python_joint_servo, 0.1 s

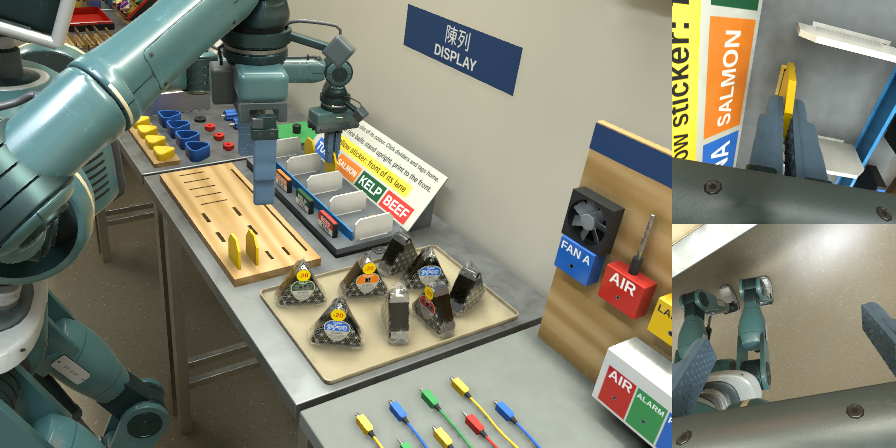R joints 165 58 -125 99 -49 115 -142, 324 -331 412, 0 0 -100, 0 -100 0, 110. L joints 84 37 -81 41 82 -90 -70, 611 395 81, 0 0 -100, -96 -26 0, 4. Torso joints 386. Base. Camera 229 -979 725, 24 83 -50, 97 -25 7
right.servo_j([2.882, 1.014, -2.190, 1.731, -0.862, 2.015, -2.471])
right.gripper.move(0.110)
left.servo_j([1.472, 0.639, -1.408, 0.721, 1.440, -1.579, -1.229])
left.gripper.move(0.004)
torso.move(0.386)
base.move(0.000, 0.000, 0.000)

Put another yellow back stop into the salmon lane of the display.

left.servo_j([1.461, 0.641, -1.414, 0.723, 1.444, -1.562, -1.228])
left.gripper.move(0.000)
